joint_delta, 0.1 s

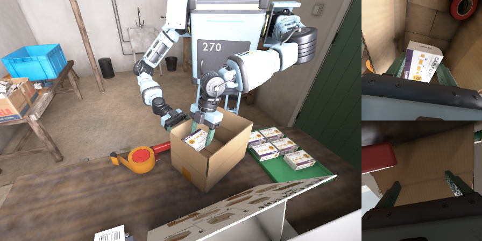R joints 34 41 -57 95 135 -16 84, 461 -81 91, 48 85 -21, -87 49 1, 100. L joints 99 7 -108 69 88 -63 -145, 553 0 152, 18 -10 -98, 49 87 0, 65. Torso joints 503. Base. Camera 1029 85 586, -76 -26 -59, -31 95 -2

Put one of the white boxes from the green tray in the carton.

R501501500501500500501500 L447481479454472544492490 B500500500
